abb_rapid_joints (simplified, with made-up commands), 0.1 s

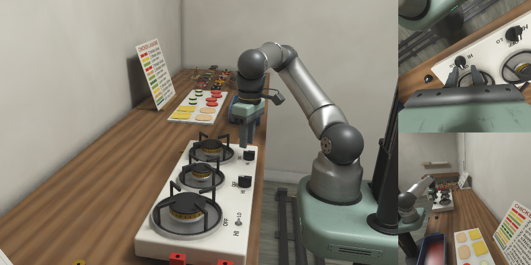R joints -117 -63 -57 133 -49 93 -77, 314 67 120, 0 1 -100, 41 91 1, 30. Torso joints 420. Base. Camera 277 986 518, 17 -91 -38, -98 -19 1
MoveAbsJ [-116.8,-63.3,-56.8,133.0,-48.5,92.6,-76.9], v10, fine, tool0;
g_MoveTo 29.7;
Set_torso [419.8];
Set_base [0.0,0.0,0.0];

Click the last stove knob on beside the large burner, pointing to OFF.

MoveAbsJ [-104.5,-64.3,-56.1,133.9,-48.9,93.6,-77.8], v500, fine, tool0;
Set_base [0.0,-0.1,0.0];
